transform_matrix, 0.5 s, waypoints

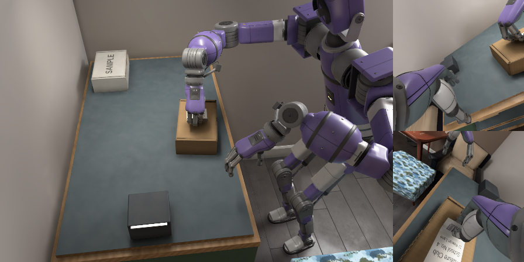R 554 -33 977, -5 -15 -99, 30 94 -16, 4, tips 15 33 124, 20 50 125, 4 54 123, -12 52 122. L 491 238 1011, 4 0 -100, -100 7 -4, 82, tips 15 2 125, 21 -95 125, 4 -95 125, -13 -96 122. Base. Camera 824 847 1796, -21 -69 -69, -96 28 0
right matrix: -0.954 0.297 -0.047 0.554 0.301 0.941 -0.154 -0.033 -0.001 -0.161 -0.987 0.977; gripper: 0.004; thumb: 0.015 0.033 0.124; index: 0.020 0.050 0.125; middle: 0.004 0.054 0.123; ring: -0.012 0.052 0.122
left matrix: -0.067 -0.997 0.039 0.491 -0.998 0.067 0.004 0.238 -0.006 -0.038 -0.999 1.011; gripper: 0.082; thumb: 0.015 0.002 0.125; index: 0.021 -0.095 0.125; middle: 0.004 -0.095 0.125; ring: -0.013 -0.096 0.122
base: 0.000 0.000 0.000

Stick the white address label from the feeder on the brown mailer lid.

right matrix: -0.954 0.293 0.065 0.551 0.300 0.929 0.216 -0.043 0.003 0.226 -0.974 0.973; gripper: 0.071; thumb: 0.015 0.003 0.124; index: 0.020 0.091 0.124; middle: 0.004 0.092 0.124; ring: -0.012 0.084 0.122
left matrix: -0.066 -0.997 0.038 0.492 -0.998 0.067 0.005 0.238 -0.007 -0.038 -0.999 1.010; gripper: 0.081; thumb: 0.015 0.001 0.125; index: 0.021 -0.096 0.125; ring: -0.013 -0.097 0.121
